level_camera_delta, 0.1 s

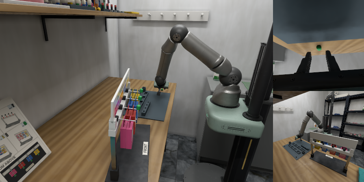R 216 531 1361, 19 60 78, -97 0 24, 36. Base. Camera 573, 0 38 92, 100 -1 0

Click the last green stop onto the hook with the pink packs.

R503511513500494500500
